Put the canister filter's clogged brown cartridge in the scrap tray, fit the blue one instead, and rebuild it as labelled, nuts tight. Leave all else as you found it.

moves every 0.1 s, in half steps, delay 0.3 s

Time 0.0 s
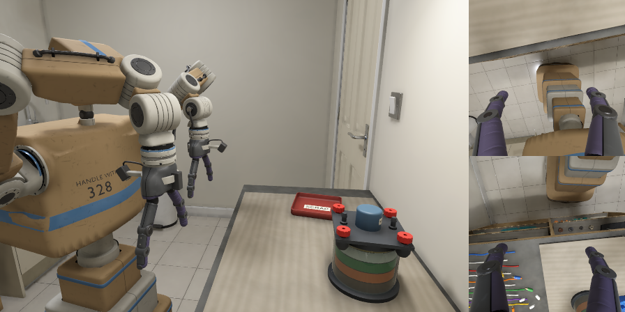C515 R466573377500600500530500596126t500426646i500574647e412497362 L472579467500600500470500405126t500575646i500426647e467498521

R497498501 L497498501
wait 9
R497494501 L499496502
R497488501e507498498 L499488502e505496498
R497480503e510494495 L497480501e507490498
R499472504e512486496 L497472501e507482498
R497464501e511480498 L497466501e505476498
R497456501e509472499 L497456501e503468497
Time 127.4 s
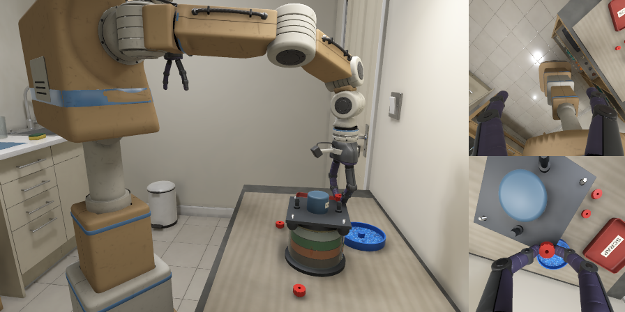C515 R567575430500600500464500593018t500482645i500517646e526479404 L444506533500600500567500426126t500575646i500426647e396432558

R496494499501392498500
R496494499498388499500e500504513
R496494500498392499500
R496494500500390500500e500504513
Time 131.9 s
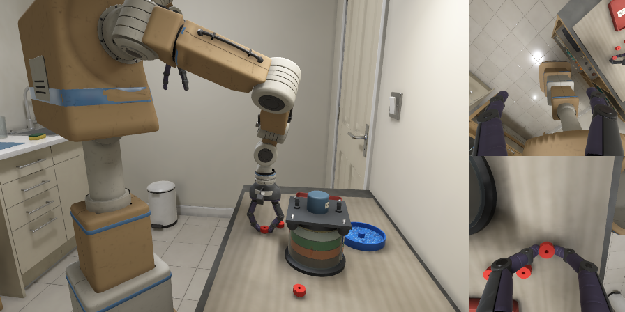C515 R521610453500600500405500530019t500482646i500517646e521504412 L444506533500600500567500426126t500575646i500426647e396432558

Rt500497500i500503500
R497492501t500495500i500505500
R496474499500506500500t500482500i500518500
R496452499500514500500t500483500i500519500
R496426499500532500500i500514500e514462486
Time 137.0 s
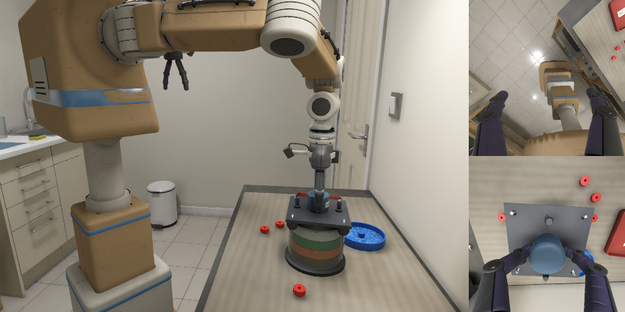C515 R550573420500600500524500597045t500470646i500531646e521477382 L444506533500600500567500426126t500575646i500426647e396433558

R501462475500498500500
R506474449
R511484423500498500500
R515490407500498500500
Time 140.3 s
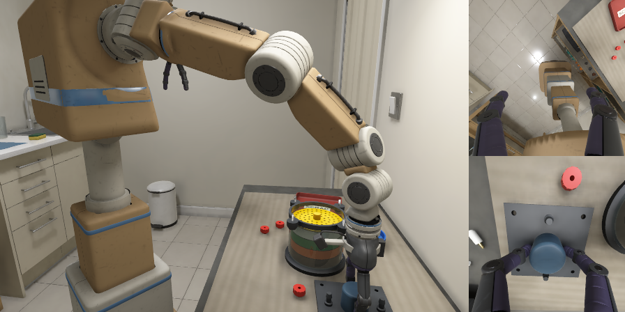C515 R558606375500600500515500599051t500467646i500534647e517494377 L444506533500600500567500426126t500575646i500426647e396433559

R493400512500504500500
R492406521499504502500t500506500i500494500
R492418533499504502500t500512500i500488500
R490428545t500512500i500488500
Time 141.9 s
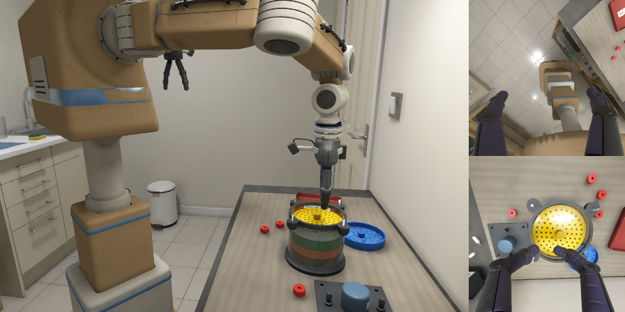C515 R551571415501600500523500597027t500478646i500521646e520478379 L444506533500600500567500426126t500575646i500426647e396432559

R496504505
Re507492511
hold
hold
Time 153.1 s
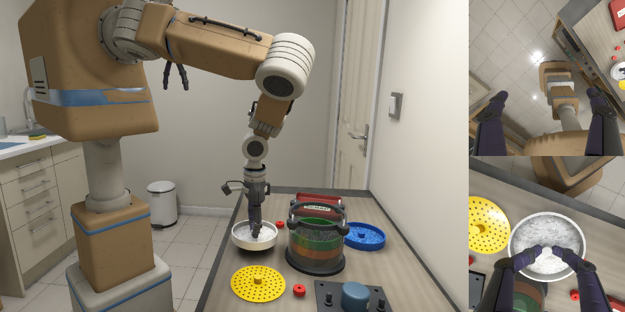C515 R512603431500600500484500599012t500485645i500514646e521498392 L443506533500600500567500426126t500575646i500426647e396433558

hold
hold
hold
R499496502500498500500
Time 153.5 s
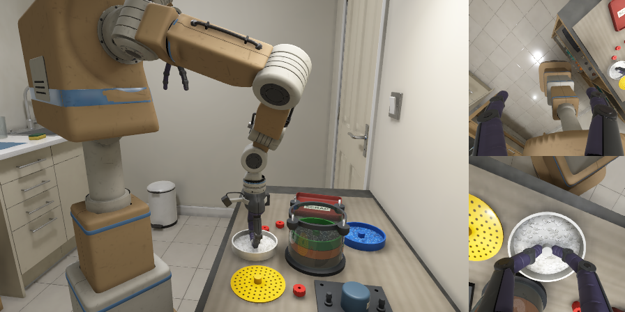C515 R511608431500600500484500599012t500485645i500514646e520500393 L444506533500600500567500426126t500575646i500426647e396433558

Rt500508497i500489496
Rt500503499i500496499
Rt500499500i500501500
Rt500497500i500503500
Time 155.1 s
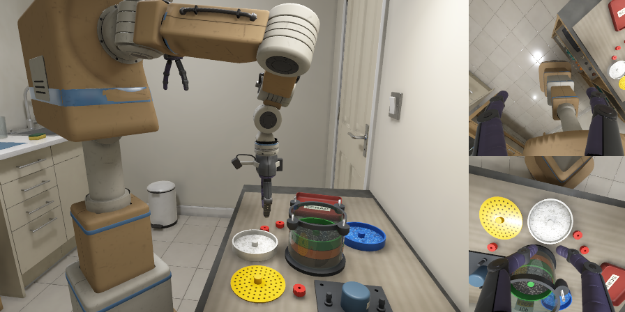C515 R522580429500600501503499600030t500476646i500523647e521484382 L444506533500600500567500426126t500575646i500426647e396433558

R572474480500516500500
R565482481500514500500
R553488483499512497500
R544492484499510497500
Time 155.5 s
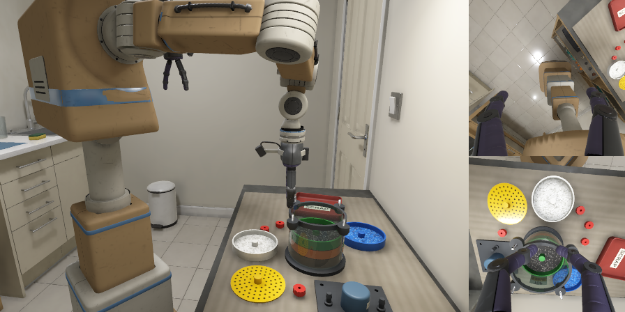C515 R538573424500600501516499599030t500476646i500523647e520480379 L444506533500600500567500426126t500575646i500426647e396433558

R534496489499508497500
R521502495
R510504495
R501502496
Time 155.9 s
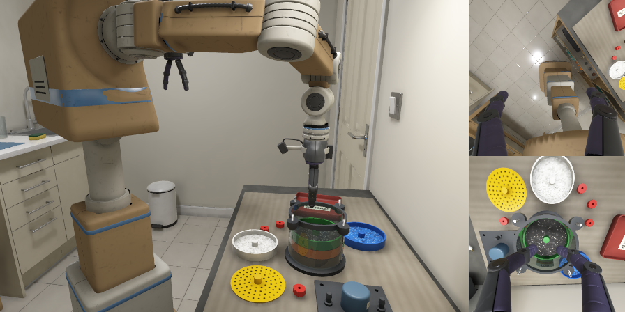C515 R548572420500600500524500597030t500476646i500523647e521480380 L444506533500600500567500426126t500575646i500426647e396433558

R498500499
hold
hold
hold
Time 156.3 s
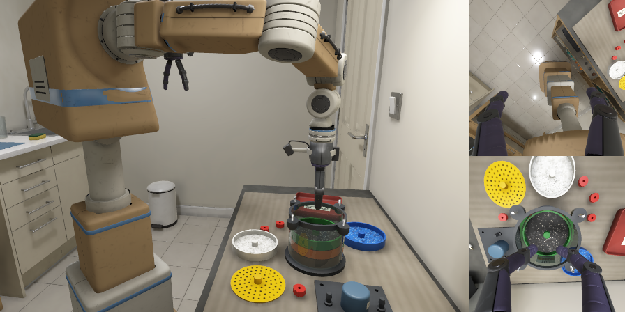C515 R550573420500600500524500597030t500476646i500523647e521480381 L444506533500600500567500426126t500575646i500426647e396433558

R496514500
R496534500
R497552501
R497560501
R496554499
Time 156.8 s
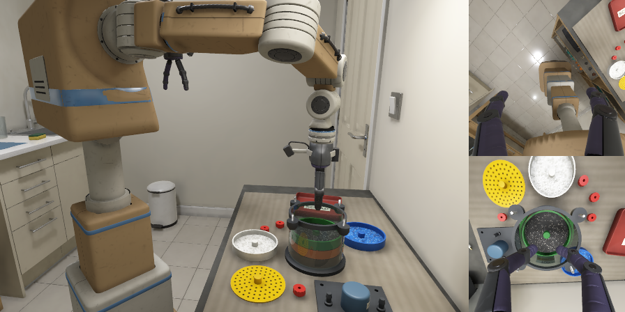C515 R550576420500600500524500597030t500476646i500523647e521482382 L443506533500600500567500426126t500575646i500426647e396433558

R496546499
R496532500
R496522500t500504500i500495500
R498510499
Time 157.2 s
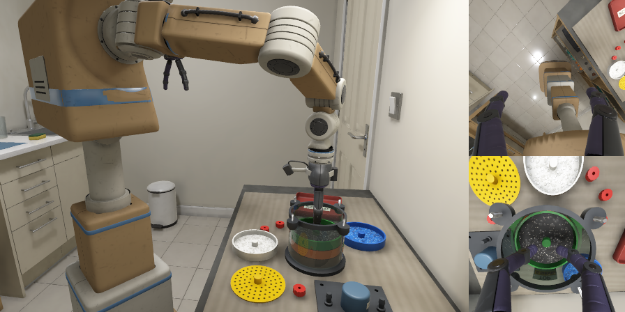C515 R550588420500600500524500597030t500476646i500523647e522488386 L444506533500600500567500426126t500575646i500426647e396433558

Rt500504500i500495500
Rt500504500i500495500
Rt500504500i500495500
Rt500504500i500495500
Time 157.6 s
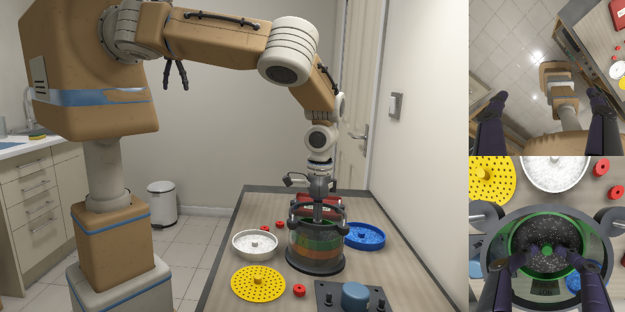C515 R550593420500600500524500597023t500480646i500519647e522489387 L444506533500600500567500426126t500575646i500426647e396433558

Rt500504500i500498500
R496496500t500502499i500496498
Rt500506497i500489495
Rt500509496i500483493
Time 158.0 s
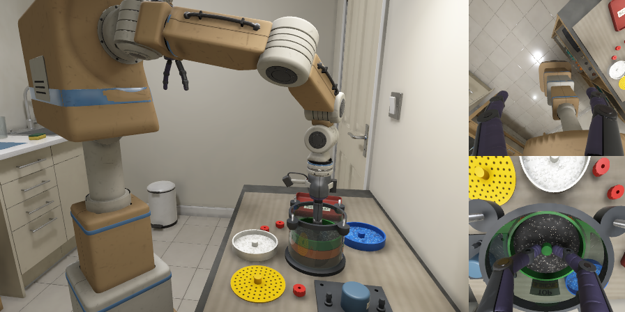C515 R550593420501600500524500597015t500484646i500515647e522489387 L444506533500600500567500426126t500575646i500426647e396433558

R497492501t500510496
R497470501t500510496
R496446499
R496424499
R496410500e498458482
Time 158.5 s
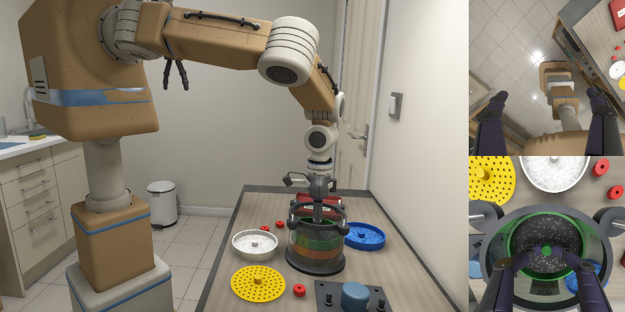C515 R550591420501600500524500597013t500484646i500513646e522488386 L444506533500600500567500426126t500575646i500426647e396433558

R494416500499496502500
R489428502499490502500
R467452509500488500500
R445474516500488500500
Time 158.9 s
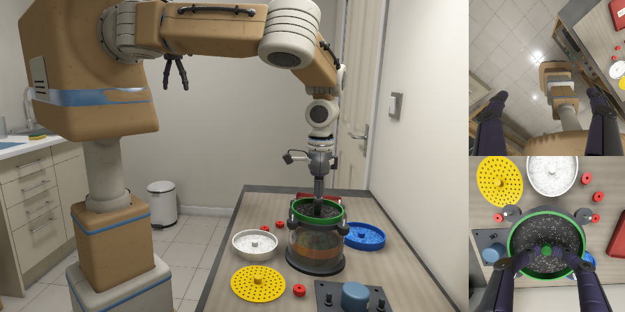C515 R550574420501600500523500597013t500484645i500514646e521481381 L443506533500600500567500426126t500575646i500426647e396432558

R419488523499484502500
R400494529499480502500
R390500532499478502500
R395504531499480502500
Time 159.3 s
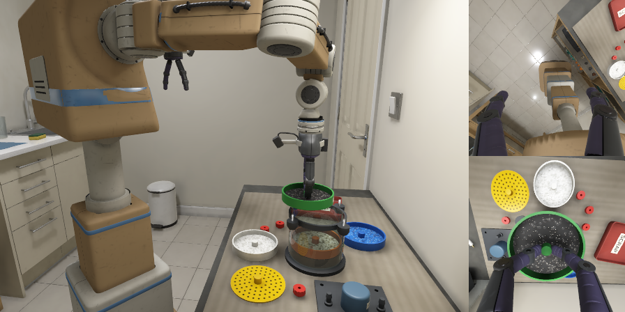C515 R539568423501600500513500599013t500484645i500514646e520479378 L444506533499600500567500426126t500575646i500426647e396433558

R407520525499482502500
R428540520501482503500e511518534
R452566514502482501500
R474584507502482501500
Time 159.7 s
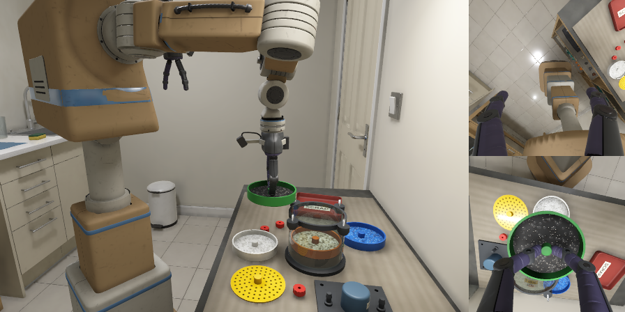C515 R518570430501600500498500600013t500484645i500514646e521481382 L443506533500600500567500426126t500575646i500426647e396433558

R489586502500482500500
R496580499500484500500
R498568499502488501500
R498556499503490499500
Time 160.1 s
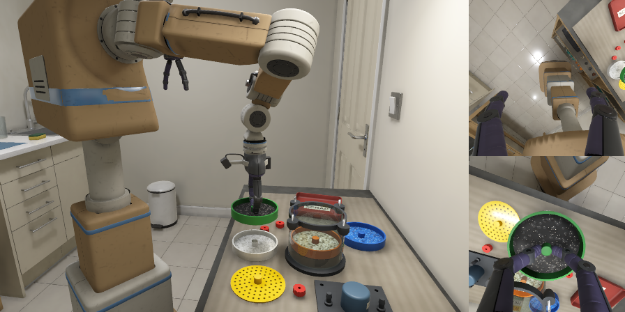C515 R512587432500600500484500599013t500484645i500514646e522489388 L444506533500600500567500426126t500575646i500426647e396432558

R498538499
R496524499
R497510501
hold
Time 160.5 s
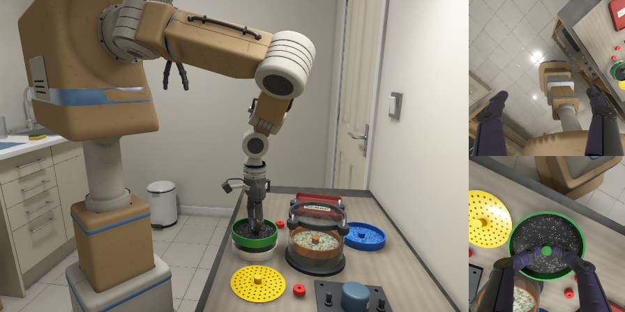C515 R512600432500600500477500597013t500484645i500514646e521496390 L444506533500600500567500426126t500575646i500426647e396432558

hold
hold
Rt500505498i500492497
Rt500501500i500499500
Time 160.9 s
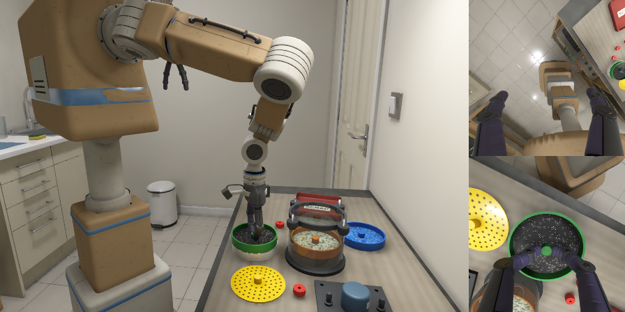C515 R512602432500600501477499597013t500484645i500514646e521497390 L444506533500600500567500426126t500575646i500426647e396432558

Rt500498500i500502500
R498492499t500496500i500504500
R498474499498502499500t500493500i500508500
R498454499498504499500e507474498
R503438497500510500500t500497500e506464489
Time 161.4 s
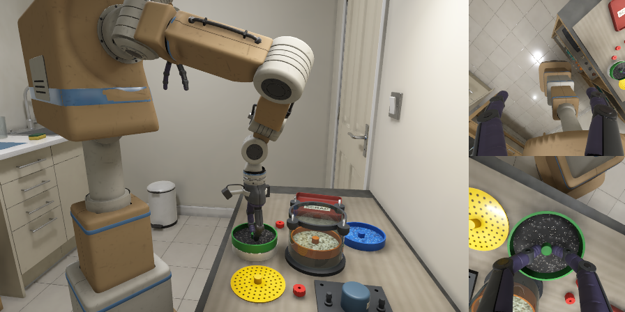C515 R512601432500600501477499597018t500482646i500516647e521497390 L444506533500600500567500426126t500575646i500426647e396432558

R513430494499516502500
R524430492499520502500
R536432488498520499500
R549438484498520499500
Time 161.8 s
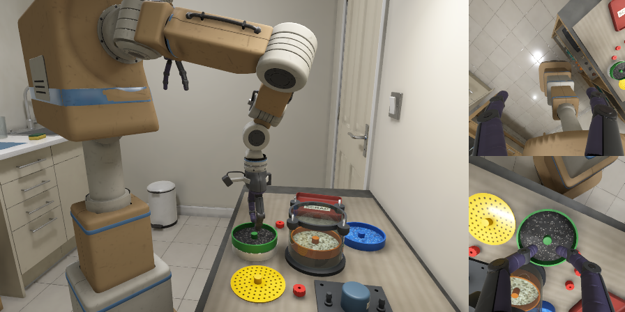C515 R513590431500600501484499599030t500477646i500523647e522490387 L443506533500600500567500426126t500575646i500426647e396432558

R558446481500520500500
R569454481500522500500
R574462478498522499500
R574468478498522499500
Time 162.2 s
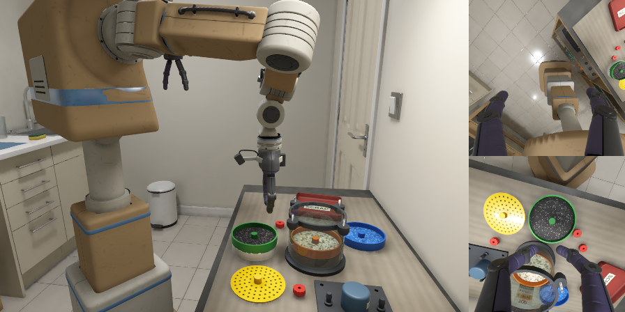C515 R524577428500600500500500600030t500477646i500523647e520483380 L444506533500600500567500426126t500575646i500426647e396432558

R565476479500518500500
R558484481500516500500
R549492484498514499500
R538502489499510497500
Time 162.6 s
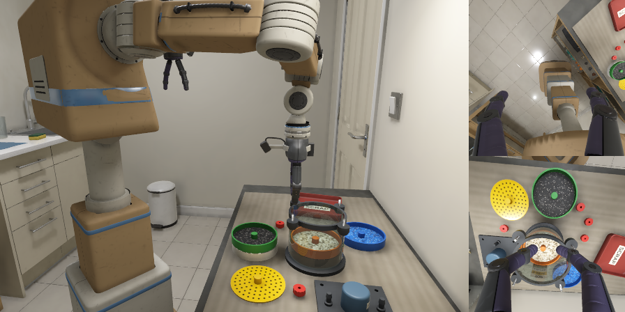C515 R540570423499600500515500599030t500477646i500523647e520480379 L444506533500600500567500426126t500575646i500426647e396432558

R524512492499506497500
R512514496
R503510499
R498504499
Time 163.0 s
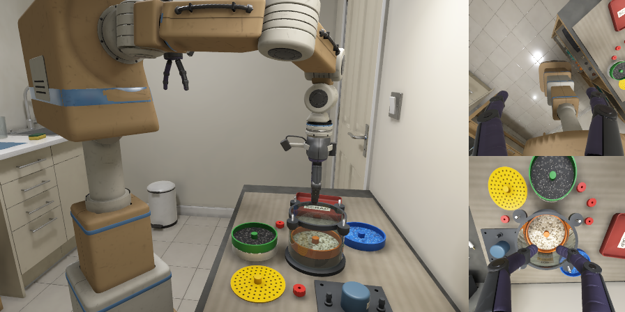C515 R549571420499600500523500597030t500477646i500523647e521480381 L444506533500600500567500426126t500575646i500426647e396432559

hold
hold
hold
hold
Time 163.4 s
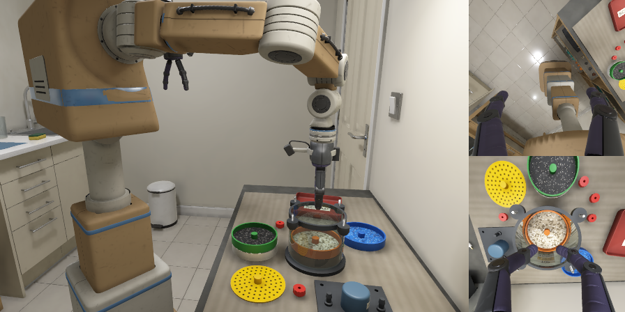C515 R550573420500600500523501597030t500477646i500523647e521481382 L443506533500600500567500426126t500575646i500426647e396432559

R496520500
R496546500
R497568501e504524523
R497576501e506530530
R496574500
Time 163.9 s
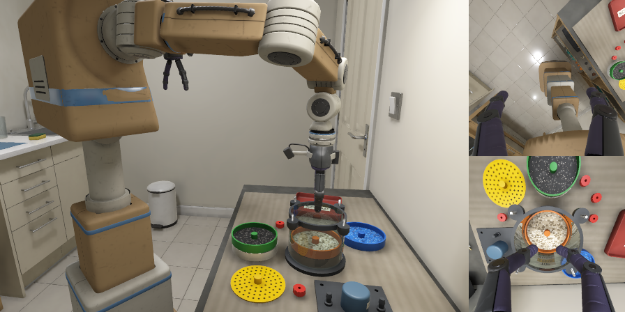C515 R550578420500600499523501597030t500477646i500523647e521483383 L443506533500600500567500426126t500575646i500426647e396432559

R496560500
R496544500
R496528500t500504500i500494500
R497512501
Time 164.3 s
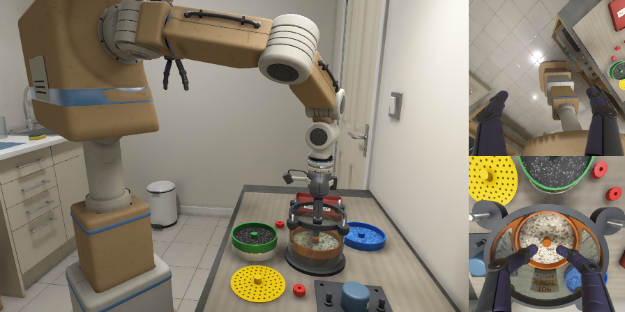C515 R550594420499600499523501597030t500477646i500523647e522490389 L444506533500600500567500426126t500575646i500426647e396432559

R498502499t500504500i500494500
Rt500504500i500494499
R496496499t500504500i500494500
Rt500504500i500495500
